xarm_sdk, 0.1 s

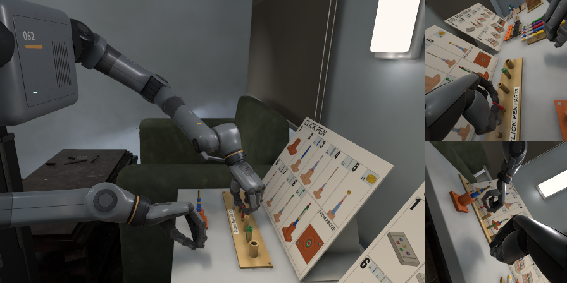R 469 -121 52, 56 -14 -82, 74 52 42, 0, tips 17 41 123, 24 52 124, 6 50 124, -13 51 121. L 600 40 38, 0 -1 -100, -67 74 -1, 0, tips 17 -38 107, 25 -54 108, 6 -44 70, -13 -40 62. Base. Camera 503 -678 466, 0 95 -30, 100 1 3
right.set_servo_cartesian([468.5, -120.9, 51.8, 152.9, 23.1, 113.8])
right.set_gripper_position(0)
right.move_thumb(16.5, 40.5, 122.9)
right.move_index(23.9, 51.8, 124.5)
right.move_middle(5.6, 50.2, 124.1)
right.move_ring(-12.9, 51.2, 121.2)
left.set_servo_cartesian([599.8, 40.1, 37.8, -179.4, -0.2, -137.7])
left.set_gripper_position(0)
left.move_thumb(16.9, -37.6, 106.8)
left.move_index(24.6, -53.8, 108.0)
left.move_middle(5.6, -43.8, 69.8)
left.move_ring(-13.2, -40.1, 61.8)
base.move(0.0, 0.0, 0.0)

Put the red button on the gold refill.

right.move_thumb(16.6, 43.4, 122.6)
right.move_index(23.9, 48.8, 123.7)
right.move_middle(5.6, 50.2, 123.4)
right.move_ring(-13.5, 51.9, 121.2)
left.set_servo_cartesian([595.8, 39.7, 52.6, -179.4, -0.2, -137.6])
left.move_thumb(18.2, -43.2, 104.3)
left.move_index(23.5, -48.8, 105.3)
left.move_middle(5.6, -43.8, 66.8)
left.move_ring(-13.2, -40.1, 58.8)
